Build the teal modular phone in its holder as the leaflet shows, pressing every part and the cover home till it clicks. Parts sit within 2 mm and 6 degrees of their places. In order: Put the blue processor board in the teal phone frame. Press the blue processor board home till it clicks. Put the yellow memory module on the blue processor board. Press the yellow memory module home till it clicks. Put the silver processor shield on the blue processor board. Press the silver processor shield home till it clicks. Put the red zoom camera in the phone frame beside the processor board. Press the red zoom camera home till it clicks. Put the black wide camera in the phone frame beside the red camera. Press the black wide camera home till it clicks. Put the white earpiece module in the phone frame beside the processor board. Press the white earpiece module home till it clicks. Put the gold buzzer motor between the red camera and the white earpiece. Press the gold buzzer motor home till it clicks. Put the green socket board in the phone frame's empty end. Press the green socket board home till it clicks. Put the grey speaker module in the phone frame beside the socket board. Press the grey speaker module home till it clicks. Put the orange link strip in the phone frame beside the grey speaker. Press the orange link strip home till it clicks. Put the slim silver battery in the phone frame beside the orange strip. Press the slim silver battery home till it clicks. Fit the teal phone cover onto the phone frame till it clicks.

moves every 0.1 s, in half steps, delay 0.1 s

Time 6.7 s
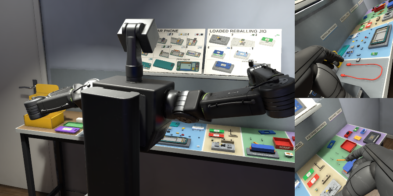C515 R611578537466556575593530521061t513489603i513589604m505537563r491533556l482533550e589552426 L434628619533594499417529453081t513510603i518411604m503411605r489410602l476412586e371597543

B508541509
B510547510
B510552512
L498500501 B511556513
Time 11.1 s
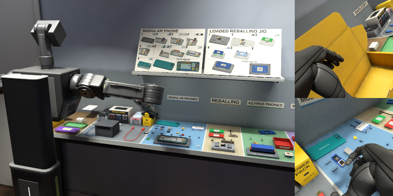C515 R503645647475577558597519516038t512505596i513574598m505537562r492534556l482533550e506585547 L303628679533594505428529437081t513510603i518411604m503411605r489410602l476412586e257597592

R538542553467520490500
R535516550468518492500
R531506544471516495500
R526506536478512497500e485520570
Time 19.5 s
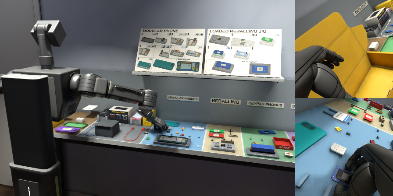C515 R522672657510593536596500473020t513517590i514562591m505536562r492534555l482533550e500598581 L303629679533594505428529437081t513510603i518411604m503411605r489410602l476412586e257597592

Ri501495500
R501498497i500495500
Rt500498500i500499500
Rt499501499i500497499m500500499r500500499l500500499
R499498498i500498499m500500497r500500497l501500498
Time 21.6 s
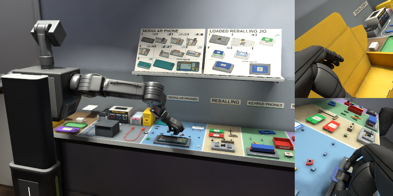C515 R544659616512593535596498473014t514521591i515557592m505537557r492534550l482534545e506580544 L303628679533594505428529437081t513510603i518411604m503411605r489410602l476412586e257597592

R512516473
hold
hold
hold
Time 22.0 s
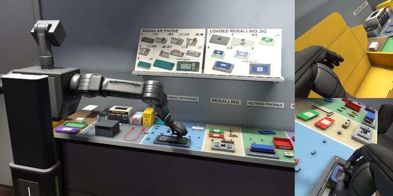C515 R547661611510593536596500473014t514521591i515557592m505537556r492534550l482534545e506578541 L303628679533594505428529437081t513510603i518411604m503411605r489410602l476412586e257597592

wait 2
R499508498
R497518499500502500500
R497524499
R497522499500502500500
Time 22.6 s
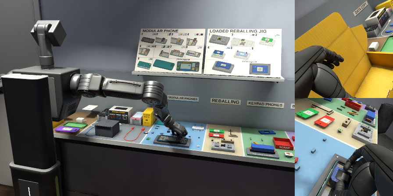C515 R547663611510593536596500472014t514521591i515557592m505537556r492534550l482534545e506579542 L303628679533594505428529437081t513510603i518411604m503411605r489410602l476412586e257597592

R499518498
R499514498
R499508498
hold
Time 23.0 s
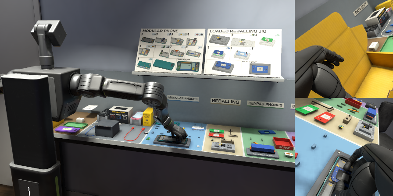C515 R547667611511593536596500471014t514521591i515557592m505537556r492534550l482534545e506581543 L303628679533594505428529437081t513510603i518411604m503411605r489410602l476412586e257597592

hold
Rt500501500i500496499
Ri500499500
Rt500499500i500501500
Rt500498500i500502500
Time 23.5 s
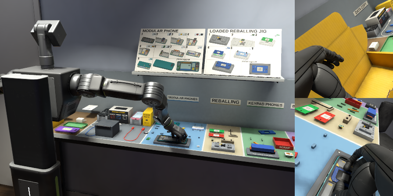C515 R547667611511593536596500471014t514521591i514557592m505537556r492534550l482534545e506581544 L303628679533594505428529437081t513510603i518411604m503411605r489410602l476412586e257597592

Rt500497500i500503500
Rt500497500i500504500
R499500498
hold
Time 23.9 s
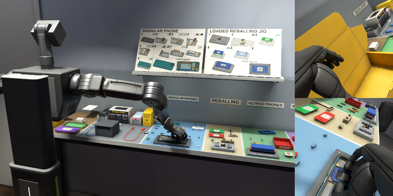C515 R547667611511593535596500471018t514518591i515559592m505537556r492534550l482534545e506581544 L303628679533594505428529437081t513510603i518411604m503411605r489410602l476412586e257597592

Ri499502500
hold
Ri499502501
hold
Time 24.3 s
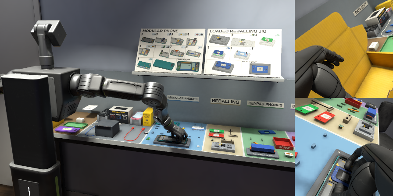C515 R547667611511593535596500471020t514517591i514561592m505537556r492534550l482534545e506581544 L303628679533594505428529437081t513510603i518411604m503411605r489410602l476412586e257597592

hold
R501494497t499495500i499508500m500500502r500500502l500500501
R501488497t498490503i498516503m500499504
R499480498t498488505i498518505
R497476499i499508505m500500504r500500502l500500501
R491478499503500501500t500495503i501501502l500500501
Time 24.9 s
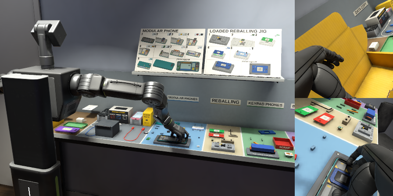C515 R547665610511593535596500471034t513509593i512575595m505536560r492534552l482534546e506580543 L303628679533594505428529437081t513510603i518411604m503411605r489410602l476412586e257597592

R482482497504498505500i501496501m500500502r500500502l500500501
R473488496503496510500l500500501
R467494496504496511500r500500502l500500501
R467496494504496511500r500499502l501499503
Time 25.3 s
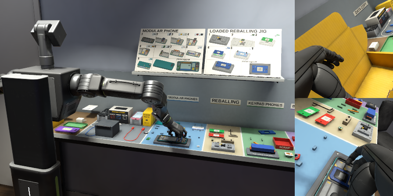C515 R544662610507593537596504473039t513504596i513575597m505537562r492534554l482534548e506578540 L303628679533594505428529437081t513510603i518411604m503411605r489410602l476412586e257597592

R469498495503496510500
R475502495503496510500l500500501
R482506495
R491504497501498504500
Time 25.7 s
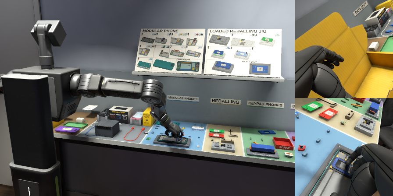C515 R538662610501592539596510475039t513504596i513574597m505537563r492533556l482533550e505576538 L303628679533594505428529437081t513510603i518411604m503411605r489410602l476412586e257597592

R495502497l500500501
hold
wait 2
R502506499
R504512499
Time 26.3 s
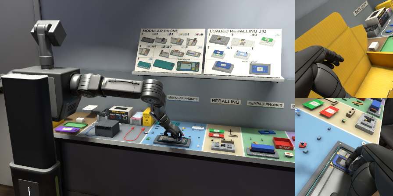C515 R537662610499592539596511475039t513504596i513574597m505537563r492533556l482533550e505576538 L303628679533594505428529437081t513510603i518411604m503411605r489410602l476412586e257597592

R504516501
R500518500
R499522503
R499526503i499502501
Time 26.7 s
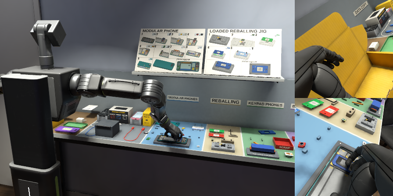C515 R538664610500592539596510475038t513504596i514573596m505537563r492533556l482533550e505577539 L303628679533594505428529437081t513510603i518411604m503411605r489410602l476412586e257597592

Ri498503501
Ri498504502
Ri497504503
Ri497504504
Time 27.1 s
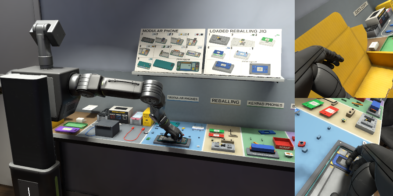C515 R538665610502592539596509475038t513504596i514573594m505537563r492533556l482533550e506578540 L302629679533594505428529437081t513510603i518411604m503411605r489410602l476412586e257597592

hold
R501516502t500503497i498498498
R501502502t500508495i499492497
R499482504t501512495i500488497
R497456516501500504500t501511497i501488499
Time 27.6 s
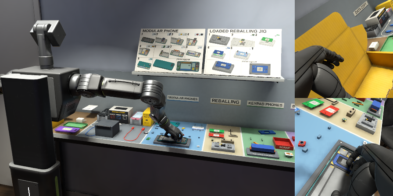C515 R538665610501592539596510475032t513509593i513569593m505537563r492533556l482533550e505578540 L303629679533594505428529437081t513510603i518411604m503411605r489410602l476412586e257597592

R495438529499500498500t500504499i500500499
R491444557498502492500t500505498i500497498m500500498r500501498l500500498
R490462585496502489500t500501499i500498499m500500499r500501500l500499500
R488480607498502486500m500500501
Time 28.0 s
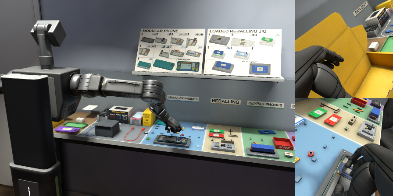C515 R537656617503592538596508475020t513517590i514562591m505537562r492534555l482533550e506577539 L303628679533594505428529437081t513510603i518411604m503411605r489410602l476412586e257597592

R489490615498502488500t501500501i500500501m500500501r500500501e509540598
R488496613499502490500t500501500i500497500l501500499e503538606
R489498609t500501500i500499500l501500500e497530602
R489506596t500501499i500498499
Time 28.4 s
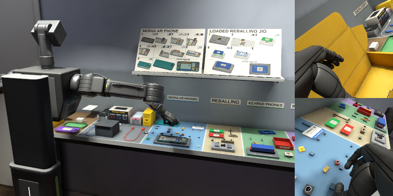C515 R536654637509593536596501474017t514518590i514559591m505537562r492534556l482532550e507584555 L303628680533594505428529437081t513510603i518411604m503411605r489410602l476412586e257597592

R491512581t500501500i500501500
R492522559
R496528539500500500500
R497522518
